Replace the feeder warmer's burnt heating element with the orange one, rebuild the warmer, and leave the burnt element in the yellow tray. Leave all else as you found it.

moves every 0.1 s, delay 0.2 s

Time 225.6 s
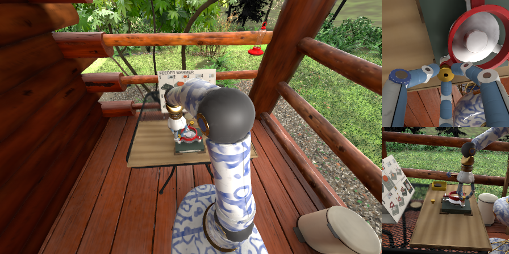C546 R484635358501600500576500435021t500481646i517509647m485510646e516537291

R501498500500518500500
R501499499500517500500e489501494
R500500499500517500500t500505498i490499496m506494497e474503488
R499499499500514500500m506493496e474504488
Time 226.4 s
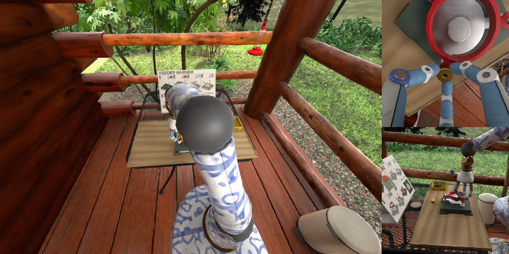C546 R484635358501600500540500409021t500481646i517507646m485511646e507539287

R499499499t500504498i493500497m504495497
Rt500500501i501500500m500501500
Rt500499500m499501500
Rt500498500i501501500
Rt500498499i501502500m498501500
Rt500497500i502502500m497501500
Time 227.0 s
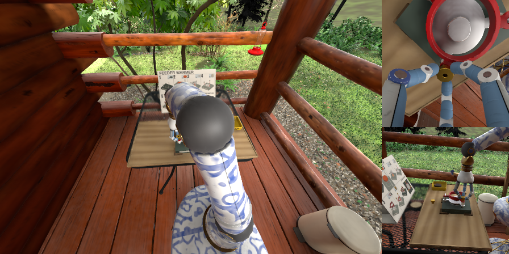C546 R484635358501600501540500408023t500480647i518507646m485512646e507539287

Rt500497500i502503500m497502500
Rt500498500i502502500
Rt500499500i502502500m498501500
Ri501502500m498500500
R501494500500498500500t500497500i503503500m495500500
R501484500500495500500i502503500
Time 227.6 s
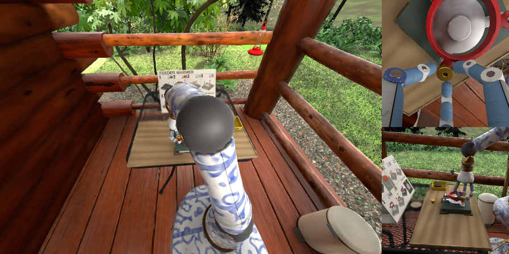C546 R484635358501600500540500409031t500476646i521510646m481514646e507539287

R502476506500483500500
R506474515500464500500
R510479526500450499500
R514487533500445499500
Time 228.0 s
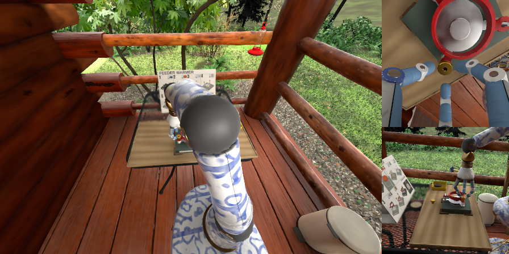C546 R485627360500600501557500418038t500473646i523513646m477514646e510538287

R515496537500445499500
R516500538500445499500
R515504538500444499500
R515507538500444500500
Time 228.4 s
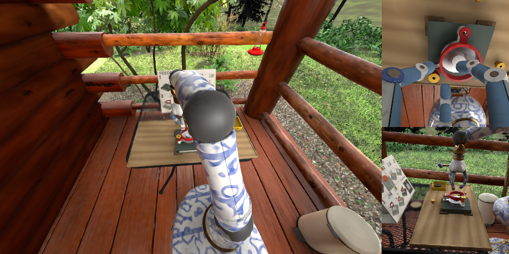C546 R489622372501600500597499474038t500473646i524513646m476514646e509541295

R515510537500444500500
R515514536500444500500
R514519533500444500500
R512525529501444500500
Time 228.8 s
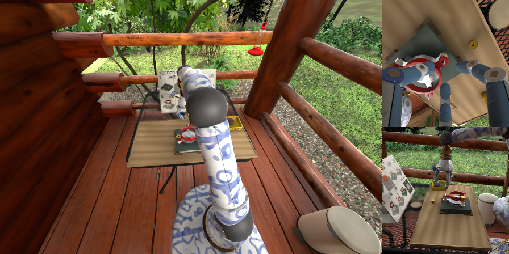C546 R496625388501600500584499554038t500473646i524514646m476514646e510548310

R510530524501444500500
R507535518501445499500
R505533511501451500500
R502527505500462500500
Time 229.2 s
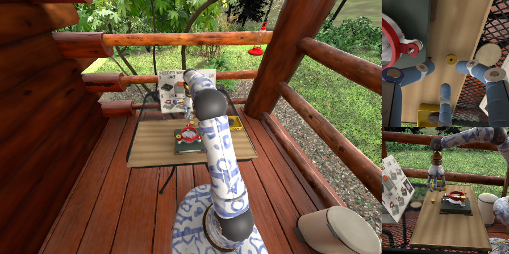C546 R501636401501600500517500599038t500473646i524514646m476514646e514556322

R501516502500476500500
R500507500501489500500
hold
R500500499500500500500
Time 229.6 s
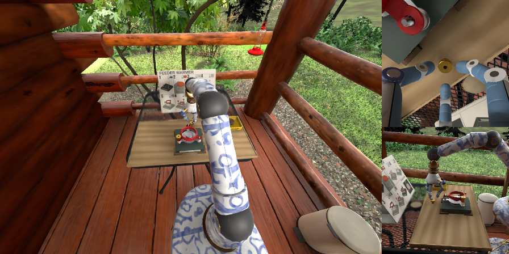C546 R502647404501600500461501592038t500473646i524514646m476514646e517561328

R499500500
hold
R500503500
R500509501
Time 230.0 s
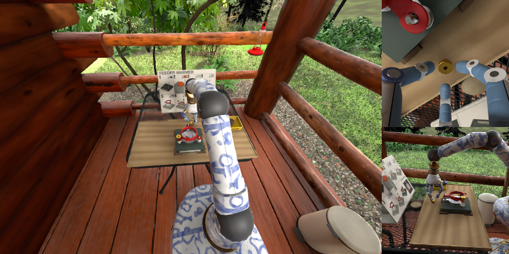C546 R502648404501600500458500591038t500473646i524514646m476514646e517561327

R500512501
R500511500
R500509500t500504500i496498500m504498500
R500505500t500510500i491495500m509495500
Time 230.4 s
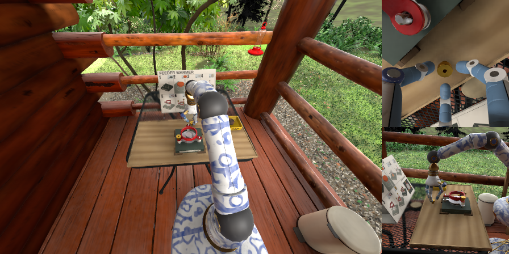C546 R502651404501600500458500591038t500473646i524514646m476514646e517562328

Rt500510500i490494500m510494500
Rt500501500i497498499m503498499
R500500500t500503498i494497497m505497497
Rt500507496i490495494m509495494
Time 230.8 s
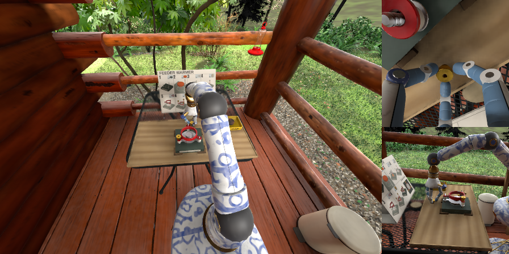C546 R502653404501600500458500591024t500481646i517510647m482510647e517562329

Ri489494494m510494494
R500495500500495500500t500508497m510494495
R500486500500486500500
R500478499500472500500t500506498i492495497m508496497
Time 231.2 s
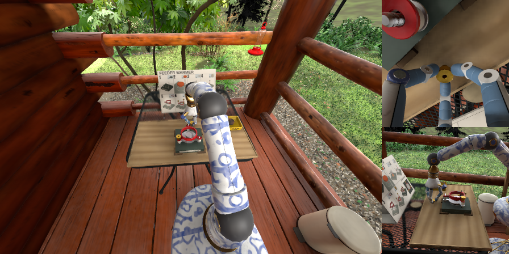C546 R502653404501600500458500591021t500481645i516509645m484509645e517562329

R500475498500456499500t500505498i493496497m507497498
R499474497500446499500t500506498i492495497m508496497
R498475495499443499500t500507497i490495495m509495496
R498475493499442499500t500508497i490494495m510494495
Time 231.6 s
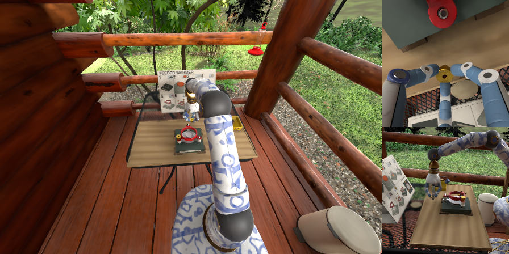C546 R502644404501600501419500559021t500481646i516509646m484509645e521559327

R497476490499442499500e507490491
R496478487500443499500
R495481484500443499500
R495484482499443499500
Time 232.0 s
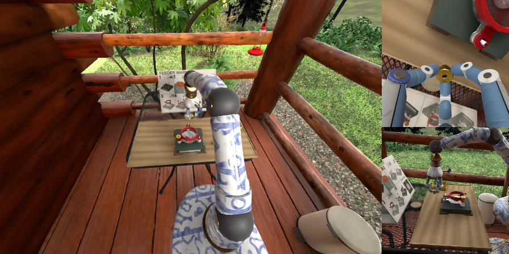C546 R501635401501600500401501488021t500481646i516509646m484509645e524556324

R493488479499442499500
R492492478499443499500
R493495477499444500500
R494497480499453500500
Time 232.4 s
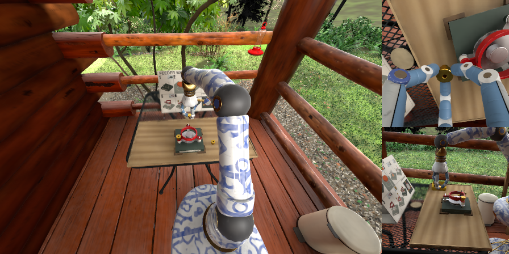C546 R499628393501600501444501417021t500481646i516509646m484509645e528550318

R496498486499468500500
R498500493499483499500
hold
R499499500500499500500
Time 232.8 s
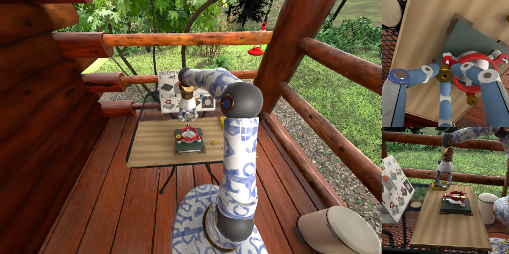C546 R496627385500600501508501400021t500481646i516509646m484509645e531546313

R500499500
hold
R500501500
R500503500500498500500
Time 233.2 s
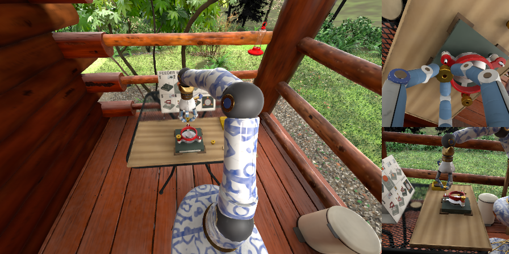C546 R496627384501600500514500401021t500481646i516509646m484509645e532546313

R500504500500496500500
R500505500500496500500
R500505499500497500500
R501505499
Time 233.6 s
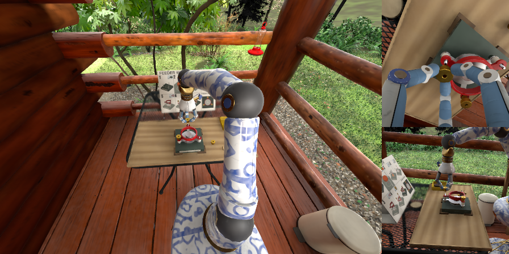C546 R496629385501600500518500402021t500481646i516509646m484509645e532547314

R501505500
R501505501
R500505500
R500505500
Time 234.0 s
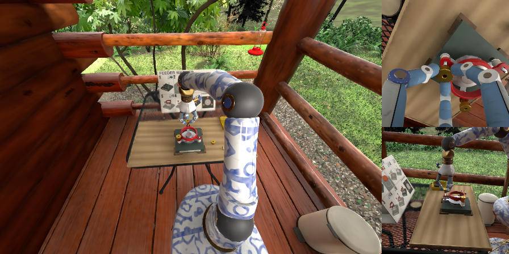C546 R496631384501600500519500402021t500481646i516509646m484509645e532547314

R500505500
R500505500
R500504500
R500504500
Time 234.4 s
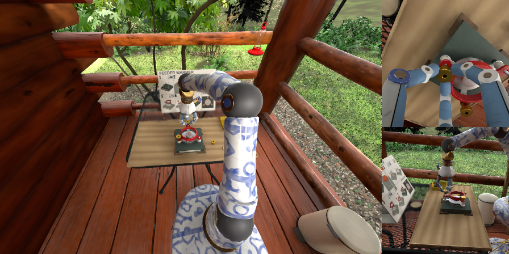C546 R496633384501600500519500402021t500481646i516509646m484509645e532547315

R500504500i490495495
R500499500
R500499500
hold
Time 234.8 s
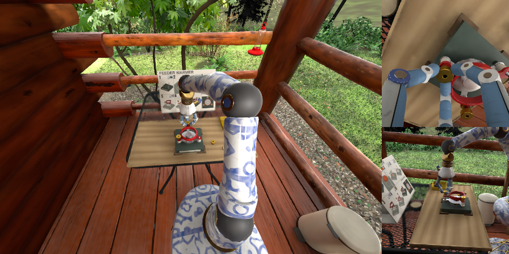C546 R496634385501600501519500402021t500481646i516509646m485509645e532548315

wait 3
R499500500500502500500
R499500500500520501500
R499500500500543501500
R500500500500557501500
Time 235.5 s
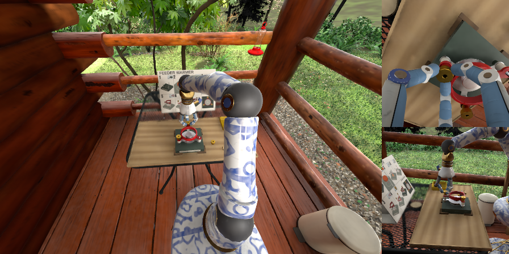C546 R496634384501600500518500402021t500481646i516509646m485509645e532548315

R500500500500560500500i488496495m507493496
R500500500500560500500
R500500500501561501500
R500500500501561501500
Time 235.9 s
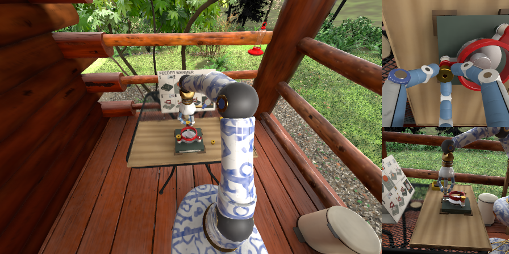C546 R496634384501600500437500422021t500481646i516509646m485510645e527547313

R500500501500560501500
R500500501500560501500
R500500500500561501500
R500500500500561501500
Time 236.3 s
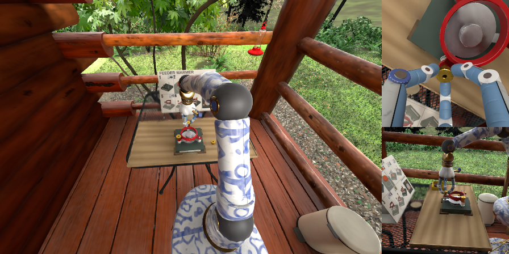C546 R496634385500600500400500500021t500481646i516509646m484509645e523546312

R500500500500560500500t500508496i490495495m509494495
R501500500500560500500
R501500500500560501500
R500499500501560501500
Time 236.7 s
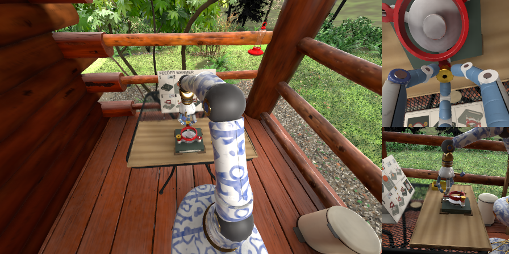C546 R496634385501600500430500571021t500481646i515510646m484509645e520546311

R500499500501560501500
R500499499500561501500
R500499499500561501500
R500500499500560501500
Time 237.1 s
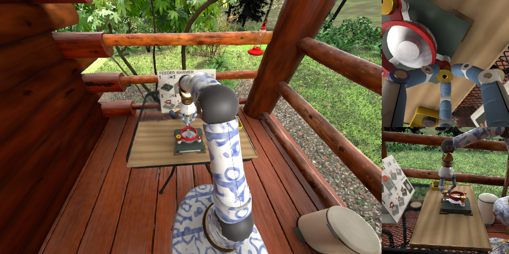C546 R496634385501600501511499599021t500482645i516510646m484510645e516546309

R500499499500560501500
R500499499500560500500
R500500499500560500500t500506498i491495496m507493497
R500499499500560500500t500502499i496498498m503497499
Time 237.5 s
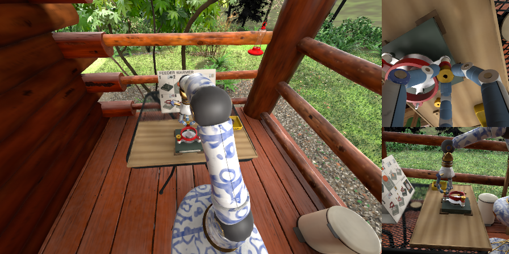C546 R496634385500600500585500553021t500482645i516510646m485510645e512546308

R500499499501558501500t500499500i500501500m499500500
R499499499501521500500i501501500m499501500
R500498500500473500500t500499500i501501500m498501500
R500498500499446499500
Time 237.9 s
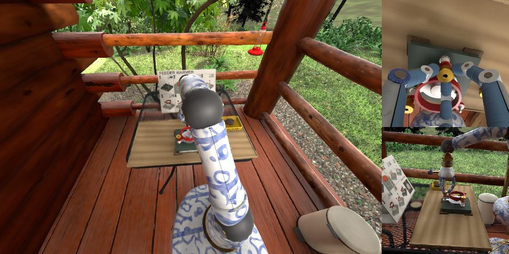C546 R496634385500600500595500468023t500481646i517510646m484511646e507547307

R500498500500440499500t500499500
R500499500500439499500
R500500500500439499500
R500500500499440499500
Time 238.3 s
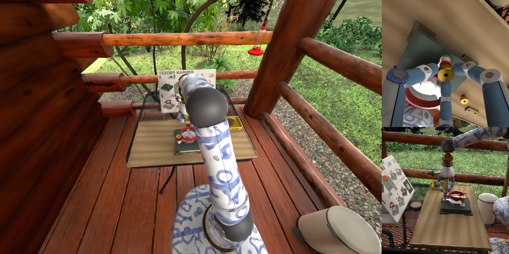C546 R496634385501600501596499527026t500480646i518511646m482512646e510546308

R500499500499440500500t500499500i501501500m499500500
R500500501499440500500
R500500500500440499500
R500500500500440499500t500499500i501500500m499500500
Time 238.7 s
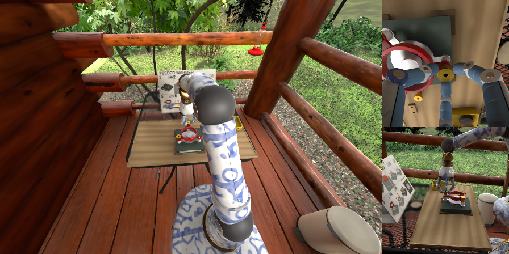C546 R496634384501600500538499592027t500479646i518511646m482512646e515546309

R500499500499439499500t500498500i501500500
R500500500499439499500t500498501m499500501
R500500500500440500500m499500501
R500500500500440500500m499500501
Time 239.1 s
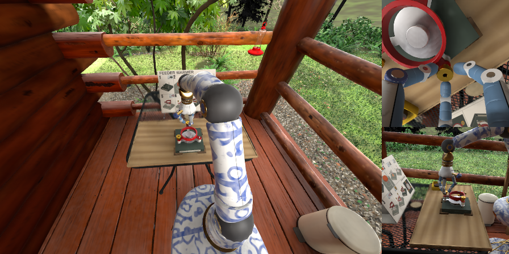C546 R496634385501600500452500587029t500478646i520512646m481512646e519546310

R500500500499440499500i501500500
R500500500499440499500
R500500500500440499500
R500500499500440499500
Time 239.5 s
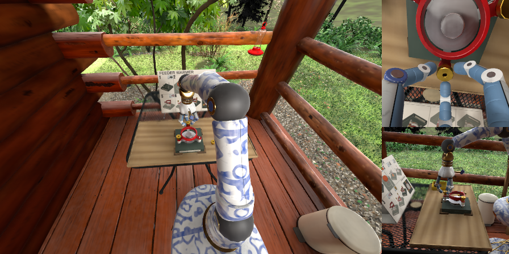C546 R496634385501600500401501517031t500476647i520512646m480512647e523546312

R500500499500440499500e507501502
R501500500499439499500
R500501500499439499500t500502500i499500500m502499500
R501501500500440500500t500505500i496498500m505497500
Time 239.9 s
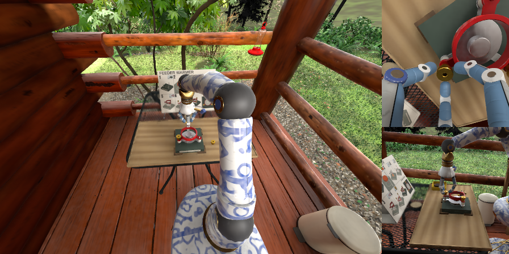C546 R496634384501600500433501426031t500476647i521512646m480512647e528547313

R500500500500442500500t500505500
R500500500500460500500t500505500i496498500m505497500
R500500500500483500500t500500499i496498500m501500499
Rt500502500i499499500m503499499
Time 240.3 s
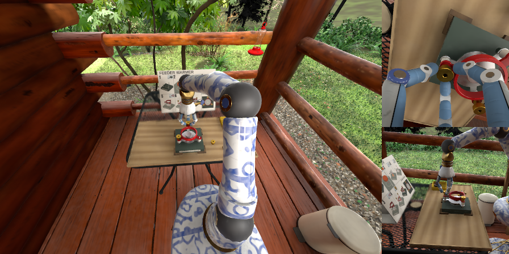C546 R496634385501600500504500400025t500479647i518511646m483510647e531547315

Rt500505497i495496497m508497496
R500500500500502500500t500509497i492495496m511495495
R500500500500521500500
R500499500500544500500t500507497
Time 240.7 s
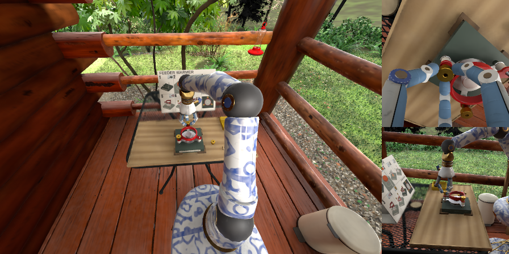C546 R496634384500600500520500402023t500481647i517510647m483509647e532548315

R500499500500557501500i492495496m510495495
R501500500500560501500t500508497i490494495m511494495
R501500499500560501500t500509496i489494494m512493494
R500499499500561500500i488494494m513493494
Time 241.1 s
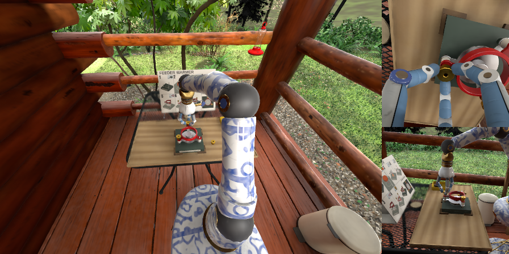C546 R496634385500600500466500406021t500482646i517509646m485509646e530547314

R500499499500561500500
R500499499500560501500
R500499499501560501500
R500499499500560500500
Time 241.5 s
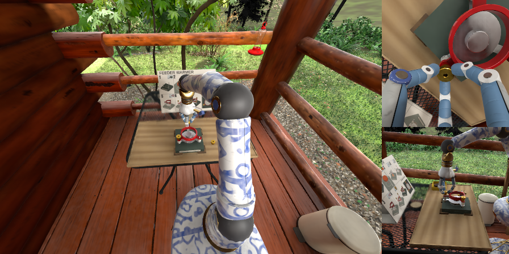C546 R496634385501600500405501468020t500482646i516509646m484508647e525546312

R500499499500560501500
R499500499500560501500
R499499499500561501500
R499499499500561501500
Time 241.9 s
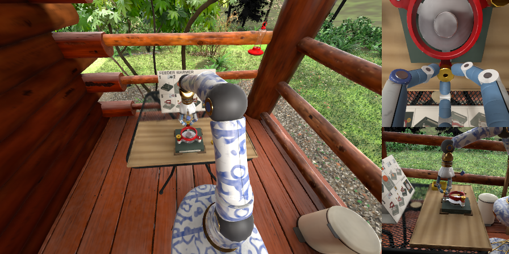C546 R496634385500600500422500563020t500482646i516509646m484508647e520546311

R499499499501560501500
R499499500501560501500
R499499500500560501500
R499499500500560501500
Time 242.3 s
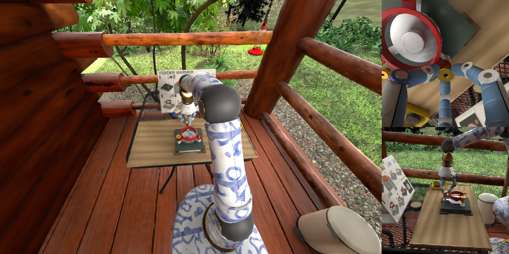C546 R496634384501600500489500599020t500482646i516510646m484508647e517546309

R499499500500560501500
R499499500500561500500
R499500500501561500500
R499499500501560500500t500508497i490494495m511494494e486502496
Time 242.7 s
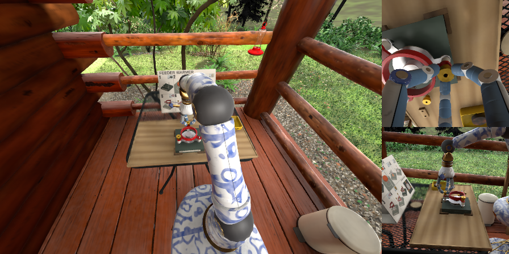C546 R496634384500600500578500562020t500482646i516509646m485509647e512546308

R500499500501560501500t500503499i496498498m505497498
R500499501501557501500t500499500i499500500m499500500
R500499500500520500500i501501500m499500500
R500498500500473499500t500498500i501501500m498501500
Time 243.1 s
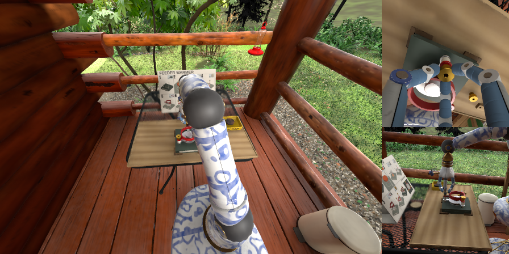C546 R496634384501600500599499488021t500482646i517510646m485509647e508547307

R501498500500447499500t500498500i502501500m498501500
R501499500500440499500t500497500i503501500m498502500
R500500500499439500500
R500500500499439500500i501500500m498501500
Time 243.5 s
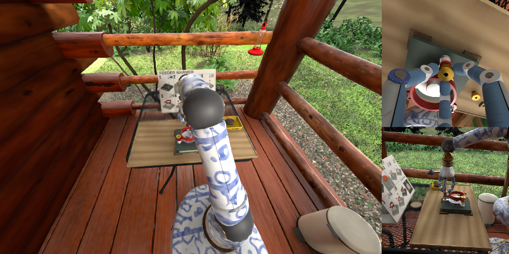C546 R496634385501600501600499505026t500480647i519511647m482510647e509547307

R500500500500440499500t500499500m498501499
R500500500500440499500t500499500
R500499500499440499500t500499500
R500499501499440499500t500499500
